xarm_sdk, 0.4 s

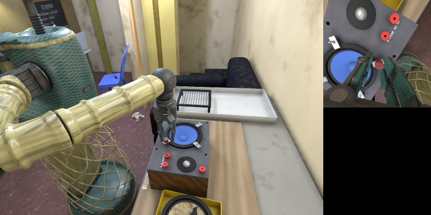R 673 -156 1061, 0 0 -100, -97 -26 0, 27. Base. Camera 854 -664 1551, -30 78 -56, 95 31 -8
arm.set_servo_cartesian([672.6, -156.4, 1061.4, 179.8, 0.0, -74.8])
arm.set_gripper_position(208)
base.move(0.0, 0.0, 0.0)

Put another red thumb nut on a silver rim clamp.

arm.set_servo_cartesian([711.2, -179.6, 1064.9, 179.7, 0.2, -33.6])
